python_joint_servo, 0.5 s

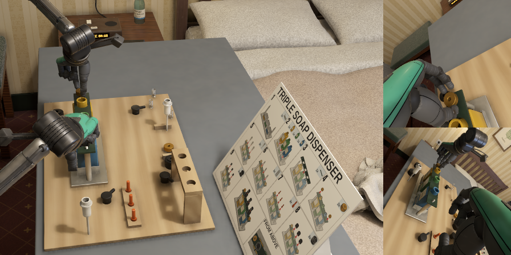R joints 66 72 -29 106 124 -78 -49, 476 -238 203, 13 26 -96, 17 95 28, 21, tips 16 21 106, 17 72 107, 6 43 75, -10 40 66, -22 39 59. L joints 140 19 -124 93 110 -106 156, 504 143 137, 1 0 -100, 14 -99 0, 28, tips 15 -25 125, 24 -68 125, 6 -68 125, -10 -40 66, -21 -40 59. Torso joints 167. Base. Camera 483 -1174 902, 20 80 -56, 98 -22 4
right.servo_j([1.148, 1.259, -0.504, 1.842, 2.159, -1.367, -0.851])
right.gripper.move(0.021)
right.move_thumb(0.016, 0.021, 0.106)
right.move_index(0.017, 0.072, 0.107)
right.move_middle(0.006, 0.043, 0.075)
right.move_ring(-0.010, 0.040, 0.066)
right.move_little(-0.022, 0.039, 0.059)
left.servo_j([2.447, 0.328, -2.157, 1.618, 1.928, -1.849, 2.724])
left.gripper.move(0.028)
left.move_thumb(0.015, -0.025, 0.125)
left.move_index(0.024, -0.068, 0.125)
left.move_middle(0.006, -0.068, 0.125)
left.move_ring(-0.010, -0.040, 0.066)
left.move_little(-0.021, -0.040, 0.059)
torso.move(0.167)
base.move(0.000, 0.000, 0.000)

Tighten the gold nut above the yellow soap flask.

right.servo_j([1.143, 1.260, -0.505, 1.843, 2.160, -1.363, -0.855])
right.gripper.move(0.022)
left.servo_j([2.433, 0.233, -2.270, 1.430, 2.181, -1.878, 2.953])
left.gripper.move(0.016)
left.move_thumb(0.015, -0.032, 0.125)
left.move_index(0.024, -0.062, 0.125)
left.move_middle(0.006, -0.062, 0.125)
torso.move(0.169)
